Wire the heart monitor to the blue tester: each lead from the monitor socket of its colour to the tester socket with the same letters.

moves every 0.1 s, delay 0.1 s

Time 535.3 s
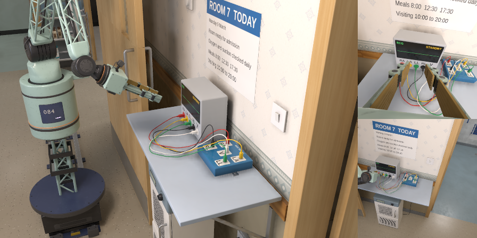C527 R467668630581551528533500406050e369520649

hold
hold
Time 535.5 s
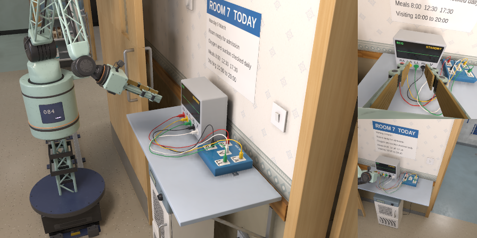C527 R467669630581551528533500406050e369520649

done
